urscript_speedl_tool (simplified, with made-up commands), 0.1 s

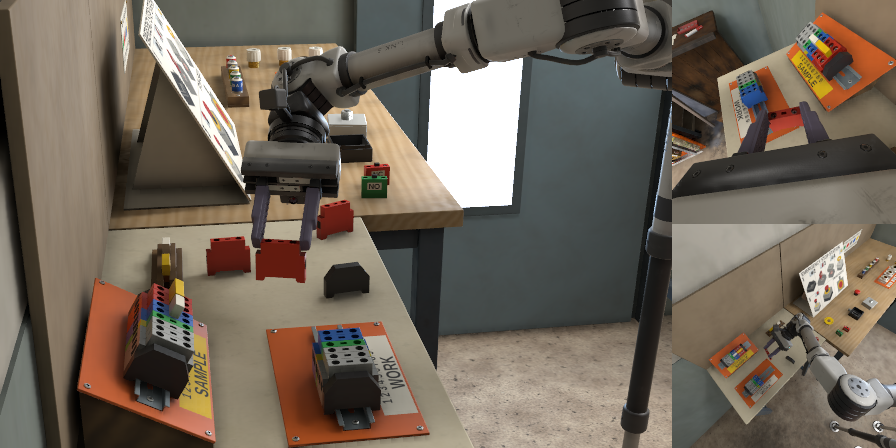R -59 428 1013, -9 54 -84, -99 0 11, 43. Base. Camera 539, 0 38 93, 100 -1 0

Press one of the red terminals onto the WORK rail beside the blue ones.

speedl(in_tool([0.036, -0.149, 0.168, 0.63, 0.00, -0.43]), a=5)
rq_move(180)
set_base([0.000, 0.000, 0.00])
